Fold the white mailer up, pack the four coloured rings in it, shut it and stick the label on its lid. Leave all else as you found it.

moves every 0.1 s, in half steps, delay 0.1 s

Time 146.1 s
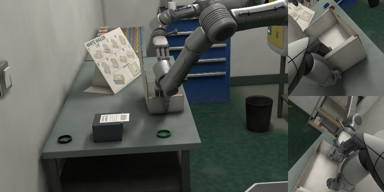C520 R516630709501597476502476403049t513518634i525584635m506584635r488584631e576579804 L512663655500600500510500401004t519449629i524429634m507428633r489427630e558558581

Lt498484492m500505499r499503500
Lt498483492i499516495m500506499
Lt498482492i499517495r500503499
Rt499497501i499504501m500495498r500499500 Lt497481491m500506498r501503499
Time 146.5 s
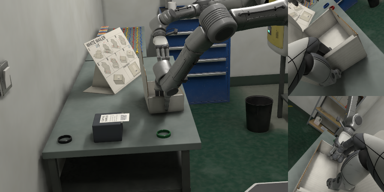C520 R516630709501597476502476403049t513518634i525584635m506584635r488584631e576579804 L512663655500600500510500401004t519450630i525430634m507429633r488429631e558558581

Rt498488502i497514502m499482488r500486495 Lt497480490
Rt497479501i495521501m499468469r499468477 Lt497480490i498517494m499507498
Rt496477498i494520498m500472458r500461452 Lt497480490
Rt498484497i495514497m501484460r502476449 Lt496480490
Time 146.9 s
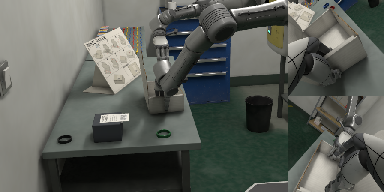C520 R516630709501597476502476403061t510502636i521602637m505557612r487559616e576579804 L512663655500600500510500401004t519450631i525431634m506430633r489429630e558558581

Rm501494481r502492470 Lt496480490
Rm501498492r501499490 Lt496480491
Rm500500496r500500495 Lt495480491
R502500494t500504501i499498501 Lt495480491i498517494
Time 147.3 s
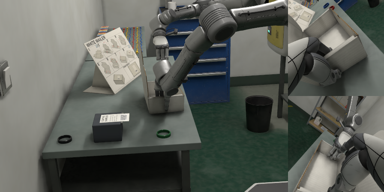C520 R516630709501597476502476403073t509490633i517612634m507547582r490542574e576579804 L512663655500600500510500401004t519451631i525431634m506430634r489430630e558558581

R504506468496502504500t501508501i499495501m500500498 Lt495479490
R506512442492504508500t502510501i500492501 Lt495479490m500507498r500503499
R509516430490504510500t502511500i500491500 Lt494479490i498518494
R509518430490504510500t502510500i500490500e482524472 Lt494479489m500508497
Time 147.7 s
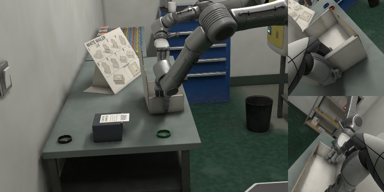C520 R516632699496596472501472404057t510501634i516603636m507547580r489543571e574583801 L512663655500600500510500401004t519451631i525431635m506430634r489430630e558558581

R511520432492502508500t502510500i500490500 Lt494479490i497518493
R513518432492502508500t501504500i500490500 Lt493479489
R513518430492504508500t501504500i500495500 Lt493479490
R515518430492504508500t501503500i500495500 Lt493479489
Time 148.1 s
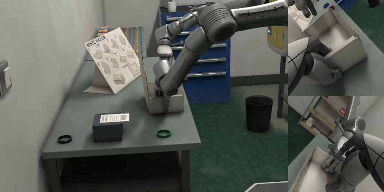C520 R518637683491594466501466406043t512510634i516591635m507547580r489543571e571588794 L512663655500600500510500401004t519451632i524431635m506431634r489430630e558558581

R517516430490504508500 Lt493479489
R519516432490504510500t500502500i500495500 Lt493479489
R521518434490504510500t501514499i501484499m500500497r500501498 Lt493479490
R525520434490504510500t500501500i500501500m500501500r500501500 Lt493479490
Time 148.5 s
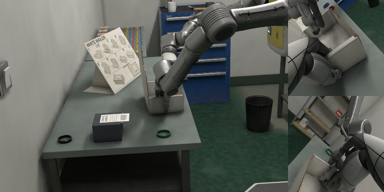C520 R521641668484590460501460408034t513515634i517584635m507547580r489543571e569597787 L512663655500600500510500401004t519451631i524432635m506431634r489430630e558558581

R526532442488506510500m500500501r500500501 Lt493479489
R526540454488506512500i499509500 Lt493478489
R518528476 Lt493478489
Lt493478489
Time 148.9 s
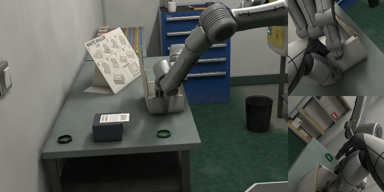C520 R525647658477586455501454411038t512513634i516589635m507547580r489543572e574611781 L512663655500600500510500401004t519451631i524432635m506431634r489430630e558558581

R502498500 Lt493478489
Lt493478489
R502498500 Lt493478489
Lt493478489
R502508500 Lt492485494i499513496m500506498r500501500
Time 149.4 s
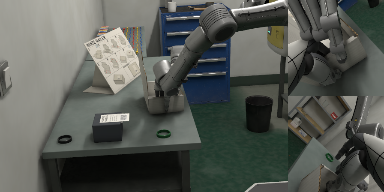C520 R525648658477586455501454411038t512513634i516589635m507547580r489543572e574612781 L512663655500600500510500401004t519451631i524432635m506431634r489430630e558558581

R502526500 Lt493490496i500509497m500504498
R502536500 Lt494493498i500507498m500502499r500500501
R502536500 Lt494495498i500505498m500501499
R504528500 Lt495496499i500504499m500501500
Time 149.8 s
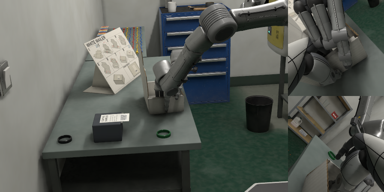C520 R524653658476586455501454411038t512513634i516589635m507547580r489543572e575613780 L512663655500600500510500401005t518452632i525431635m507431634r489430631e558558581

R504520500 Lt495497499m501500500r499501500
R504514500 Lt496498499i499503499
R504514500 Lt496497499
R504518500 Lt496497499i500502500m499500501
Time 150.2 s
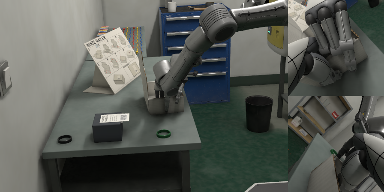C520 R524657657476586454501453412039t512513634i516589635m507547579r489543572e575615779 L512663655500600500510500401007t518454633i525431635m508430634r488431631e558558581

R504522502 Lt497497499
R504528502 Lt497497499i500501500
R504532500m500499502 Lt497496499
R506534500500500498500m500499502 Lt497496499i500502499
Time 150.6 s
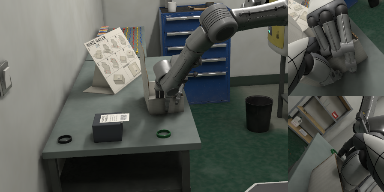C520 R524658657476585454502453412040t512513634i516589635m507549577r489543572e575615779 L513663655500600500510500401008t518454633i525431635m506430635r488431631e558558581

Lt497497499
Rm500497503 Lt497497499
Rm500496504 Lt497496499
Lt497496499
Rm500495505 Lt497497499
Lt497496499m500501500
Rm500495506 L498500500t497496499
R506532502m500495506 Lt497496499
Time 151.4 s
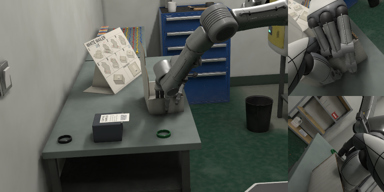C520 R524658657476585454502453412040t512513634i516589635m507549576r489543572e575614779 L512663655500600500510500401007t518454634i526431635m506430635r488431631e558558581

Rm500495506 Lt497496498
Rm500495507 Lt497496498i499503500
Rm500495507 L498500500t497496498m500501499
Rm500495508 Lt498497499i500502500
R506536500m500495507 L498498500t499499500i500500499m500501500
R504540500m500496507 L498496502t500500501i500499499m500499500
L498496502t500501500i500499500r500499500
